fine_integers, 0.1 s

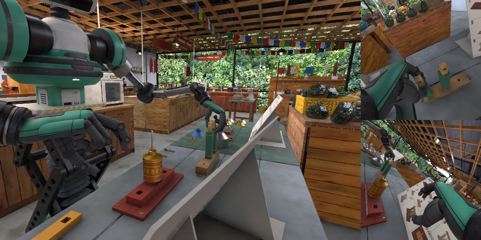R 459 -241 195, 37 45 -81, 52 62 59, 56, tips 15 12 124, 24 82 125, 6 83 125, -10 40 66, -21 39 60. L 528 302 137, 3 -31 -95, -100 0 -3, 20, tips 15 -28 124, 24 -62 125, 7 -63 125, -9 -40 60, -21 -40 54. Base. Camera 730 -495 336, -41 89 -19, 91 42 1
45867,-24087,19542,9608,26389,8585,5602,1507,1152,12424,2365,8244,12541,604,8265,12510,-965,4044,6621,-2140,3918,5957,52791,30187,13690,20549,-20740,3599,2001,1473,-2784,12417,2394,-6246,12523,656,-6324,12511,-948,-3996,5999,-2071,-3979,5424,0,0,0

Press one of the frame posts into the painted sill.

45864,-24078,19556,9608,26389,8584,5653,1521,1070,12424,2366,8284,12539,600,8284,12514,-967,4048,6635,-2122,3921,6006,52803,30187,14258,20552,-20744,3601,542,1808,-5824,11242,2178,-4733,11971,555,-4834,11817,-948,-4096,5699,-2071,-3979,5224,5,-21,1
